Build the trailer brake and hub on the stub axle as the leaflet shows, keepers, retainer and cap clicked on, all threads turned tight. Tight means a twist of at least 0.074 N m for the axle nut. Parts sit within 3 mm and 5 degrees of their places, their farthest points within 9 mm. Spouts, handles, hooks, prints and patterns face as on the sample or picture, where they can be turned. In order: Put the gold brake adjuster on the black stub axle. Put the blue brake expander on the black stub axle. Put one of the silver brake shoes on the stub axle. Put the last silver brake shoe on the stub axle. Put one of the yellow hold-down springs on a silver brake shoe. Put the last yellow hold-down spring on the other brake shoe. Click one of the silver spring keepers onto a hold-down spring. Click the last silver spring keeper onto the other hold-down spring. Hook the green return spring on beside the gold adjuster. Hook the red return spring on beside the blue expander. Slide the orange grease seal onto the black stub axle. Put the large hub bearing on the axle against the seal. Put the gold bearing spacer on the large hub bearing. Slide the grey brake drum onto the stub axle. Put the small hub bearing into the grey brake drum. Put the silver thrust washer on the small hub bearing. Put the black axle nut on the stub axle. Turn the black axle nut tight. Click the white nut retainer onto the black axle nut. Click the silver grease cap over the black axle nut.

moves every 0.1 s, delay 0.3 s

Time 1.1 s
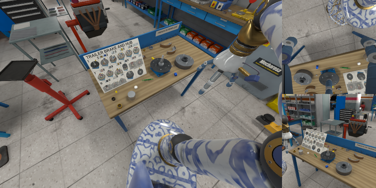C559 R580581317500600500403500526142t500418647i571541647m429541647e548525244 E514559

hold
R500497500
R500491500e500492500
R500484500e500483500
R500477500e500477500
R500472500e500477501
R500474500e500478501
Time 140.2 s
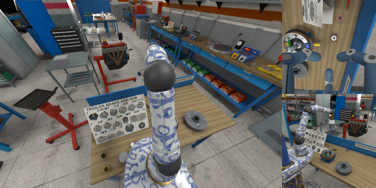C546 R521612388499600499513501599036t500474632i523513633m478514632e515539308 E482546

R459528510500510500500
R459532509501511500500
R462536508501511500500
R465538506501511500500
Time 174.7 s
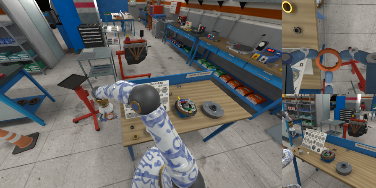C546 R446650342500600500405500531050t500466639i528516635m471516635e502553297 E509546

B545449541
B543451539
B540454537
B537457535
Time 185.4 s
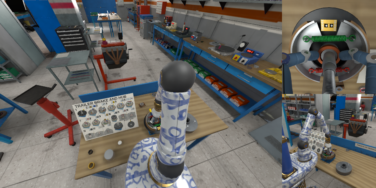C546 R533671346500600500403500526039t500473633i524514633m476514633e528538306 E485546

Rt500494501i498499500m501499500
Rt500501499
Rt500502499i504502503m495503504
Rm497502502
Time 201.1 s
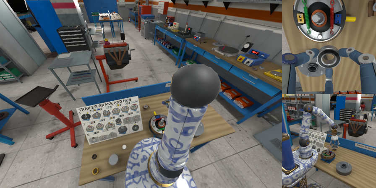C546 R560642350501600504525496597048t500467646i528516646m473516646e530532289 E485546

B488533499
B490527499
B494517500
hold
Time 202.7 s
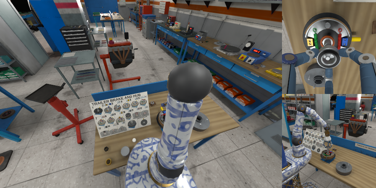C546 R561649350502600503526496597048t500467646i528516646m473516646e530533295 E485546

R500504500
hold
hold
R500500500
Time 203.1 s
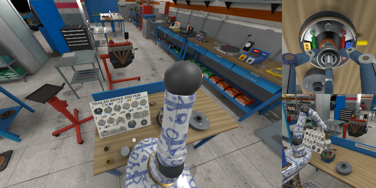C546 R561658350502600503526496597048t500467646i528516646m473516646e529536302 E485546

R501502499
R501503499
R501504500
R500505500
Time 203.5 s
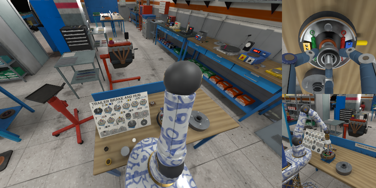C546 R561659350502600504526496596048t500467646i528516646m473516646e530536302 E485546

R500505500
R500505500
R500504500
R500506499
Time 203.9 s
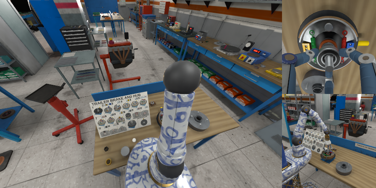C546 R561661350502600504526496596048t500467646i528516646m473516646e530537304 E485546

R500506499
R500507500i471481484
R500507500
R500507500
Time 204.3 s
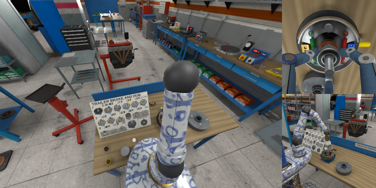C546 R561663350502600504526496596048t500468646i528516646m473516646e530537305 E485546

R500507500
R500507499
R500507499
R500507500
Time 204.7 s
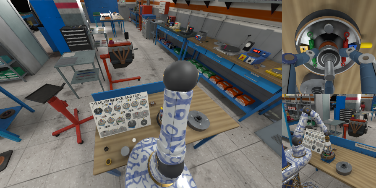C546 R561665350502600504526496596048t500467646i528516646m473516646e530538307 E485546

R500507500
R500507500
R500507499
R500505499
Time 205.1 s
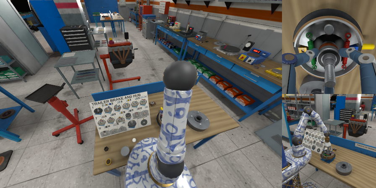C546 R561667350502600504526496596048t500467646i528516646m473516646e531539309 E485546

hold
R500502500
hold
hold
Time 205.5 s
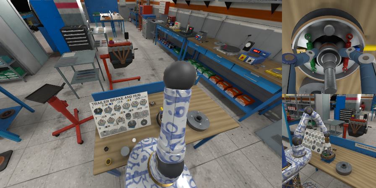C546 R561669350502600504526496596048t500467646i528516646m473516646e531540310 E485546

R500500499t500513496i484490494m516490494
R500499499t500501500i499500500m501500500
R500499500t500499500i501500500m499500500
R500498500t500498500i501500500m499500500
Rt500498500i501500500m499500500
Rt500498500i501501500m499501500
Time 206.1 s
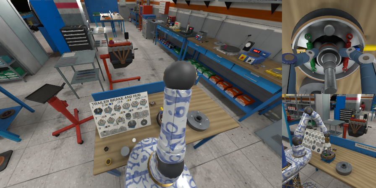C546 R561669350502600504526496596049t500467646i528516646m472516646e531540310 E485546

Ri501501500m499501500
Rt500500499
Rt500501500i501500500m499500500
Rt500499500i502501500m498501500
R500497500
R500485500t500498501m498501500
R500471500
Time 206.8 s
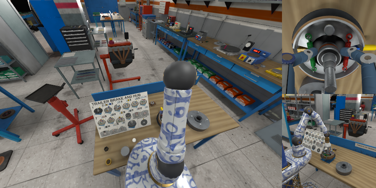C546 R561669350502600504526496596055t500464646i531518646m469518647e531540310 E485546

R500457500
R497451499
R486457493500499500500
R472468485500497500500t500503500i498499500m502498500
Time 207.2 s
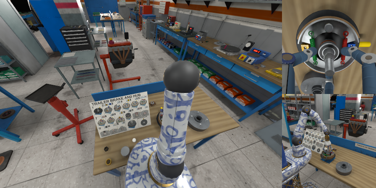C546 R561661350502600504526496596059t500462647i533519646m468519647e530537305 E485546

R460479478499496500500t500504499i496498499m504497499
R453486475499495501500t500512497i485492496m515491496
R450490474499495501500t500501500i499500500m501499500
R450490473499495501500t500508498i491494497m510494497
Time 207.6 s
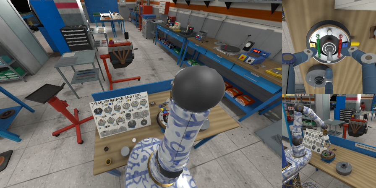C546 R553644346502600505523495597058t500463647i532519646m468518647e530531287 E485546

R450490472498495500500t500496502i506503502m494504502
R450490473498495501500t500497501m496503501
R449491473499495501500
R449491472499495501500
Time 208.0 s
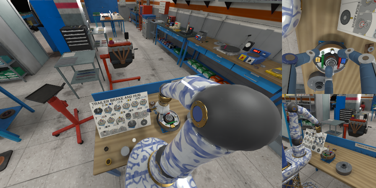C546 R533640335502600504517496599041t500470645i524514644m476513645e535529269 E485546

R450490472499494501500
R450490473498494502500
R449491472498495502500
R449492472498495501500
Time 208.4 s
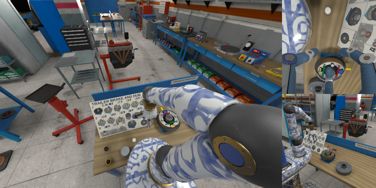C546 R512636324502600504509496599051t500466647i529517646m471517646e538530260 E485546

R449494471499495501500
R450497471499495501500
R450502470498495502500
R450507469498494502500
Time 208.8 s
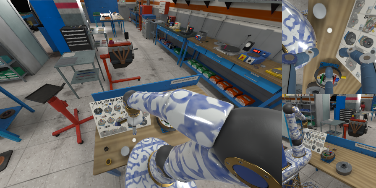C546 R492632313502600503502497600052t500466647i530517646m471517646e539530259 E485546

R452514469498494501500
R456520468498495501500
R460528469498495501500
R465536471499494501500
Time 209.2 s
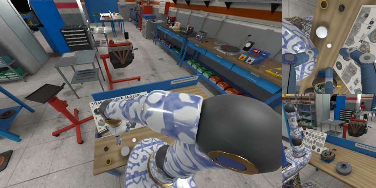C546 R472633301501600502494498600052t500466647i530517646m471517646e532529264 E485546

R471542474499494502500
R476547476499495502500
R481550479498495501500
R483553482498495501500
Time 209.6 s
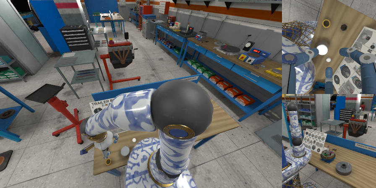C546 R456646290502600502486498599052t500466647i530517646m471517646e517530274 E485546

R487554486499495501500
R492552490499495501500
R496545494499496501500
R498535497
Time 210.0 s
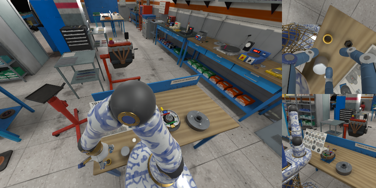C546 R448666282501600501480500598052t500466647i530517646m471517646e498537282 E485546

R500519499500499501500
hold
R501500500
hold
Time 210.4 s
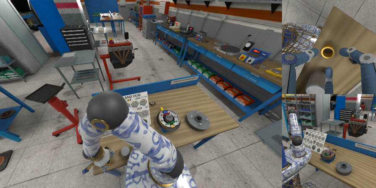C546 R446683280501600500475501597052t500466647i530517646m471517646e481547284 E485546

R500502500
R502508500
R503514499
R503517499
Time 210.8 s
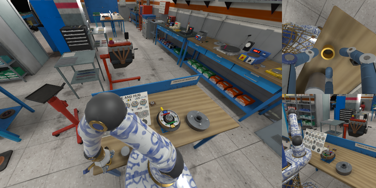C546 R446683280500600500475500597052t500466647i530517646m471517646e480547284 E485546

R501516500
R501510500
R500503500
hold
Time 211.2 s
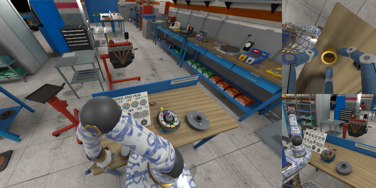C546 R447689280501600500475500597052t500466647i530517646m471517646e476550283 E485546

Rt500503500i498499500m502499500
Rt500505500i496498500m504498500
hold
Rt500505500i496498500m503498500
Rt500505500i496498500m503498500
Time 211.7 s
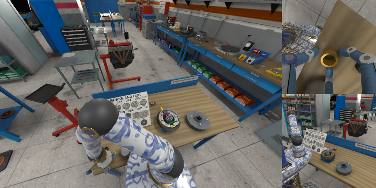C546 R447691280500600500475500597051t500466647i530517646m471517646e474552283 E485546

Rt500505500i496498500m503498500
Rt500505500i496498500m503498500
Rt500505500i496498500m503498500
Rt500502500i496497500m503498500
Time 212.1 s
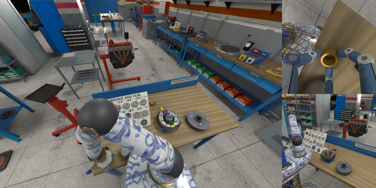C546 R447691280500600500475500597041t500473647i525515646m475515646e474552283 E485546

Rt500499500i501500500m504498500
Rt500504499i496497499m503498499
Rt500510496i490494495m509495496
Rt500514495i485491493m512493494
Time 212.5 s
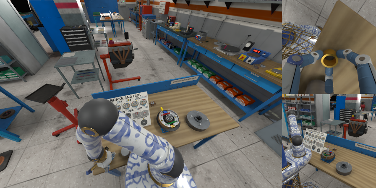C546 R447691280500600500475500597034t500477647i522514647m478513646e474552283 E485546

Rt500510496i488492494m510494495
Ri489492495
hold
hold
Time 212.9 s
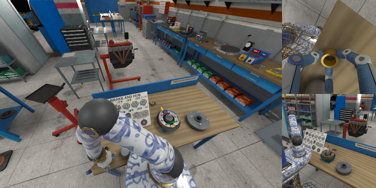C546 R447691280500600500475500597031t500478646i521513646m479512646e474552283 E485546

R500486501
R501472504
R503465517
R506467531t500510496i488491495m512494495
R508475544t500512495i486490493m513493494
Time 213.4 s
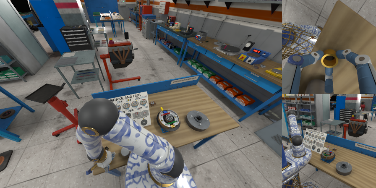C546 R447689280500600500475500597031t500478646i521513646m479512646e476551283 E485546

R511484550t500513494i485489492m515492493
R515488552
R519488551
R527487546
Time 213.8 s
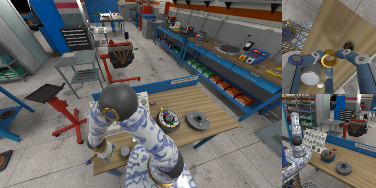C546 R450676291500600500475500597031t500478646i521513646m479512646e489543290 E485546

R534486541
R540485535
R544485530
R547485526
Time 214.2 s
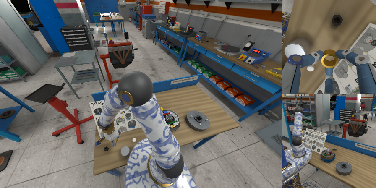C546 R458671311500600499475501597030t500479646i521513646m480512646e500541298 E485546

R549486523
R551486519
R551486517
R552486516
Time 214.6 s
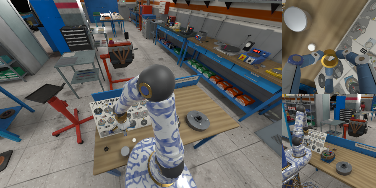C546 R476665324500600500475500597030t500479646i521513646m480512646e513536297 E485546

R552486516
R552486516
R553486516
R553486516
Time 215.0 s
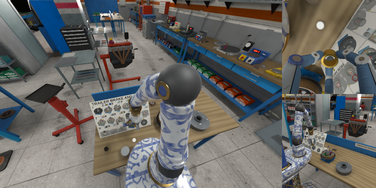C546 R497659332500600500475500597030t500479646i521513646m480512646e524532291 E485546

R552486516
R552486516
R553486516
R553486516
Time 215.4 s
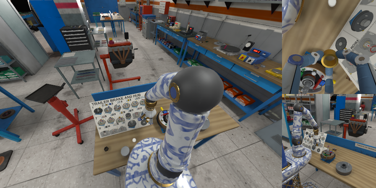C546 R519654338499600500475500597030t500479646i521513646m480512646e529531285 E485546

R552486515
R548487515499500498500
R543490513
R532500510
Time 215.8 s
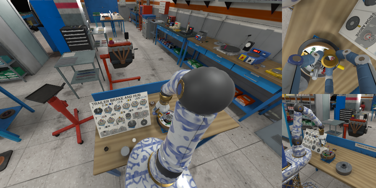C546 R541648344499600500475500597030t500479646i521513646m480512646e534531285 E485546

R521511506
R510521504
R504526502
R500527500
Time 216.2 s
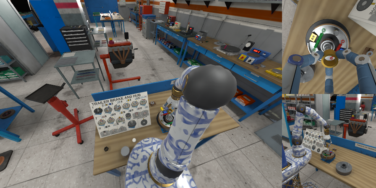C546 R558645348500600499475501597030t500479646i521513646m480512646e538532289 E485546

R499524499
R499515499
R500505500
hold
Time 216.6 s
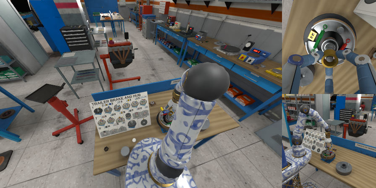C546 R561655349500600499475502597030t500479646i521513646m480512646e541535297 E485546

hold
R500500500501500500500
R501502500
R501503500
